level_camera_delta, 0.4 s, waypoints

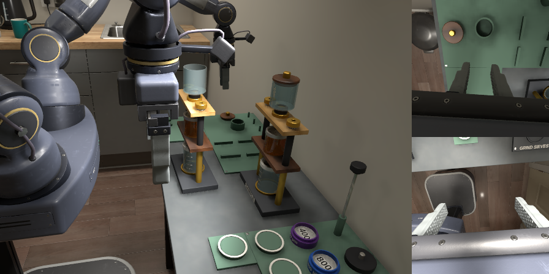R -61 231 386, 0 100 0, 22 0 -97, 110. L 77 338 1020, 7 100 -1, 15 -2 -99, 33. Base. Camera 503, 2 47 88, 100 -4 0

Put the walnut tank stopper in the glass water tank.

R500500500 L527601580501493508500 B500500500
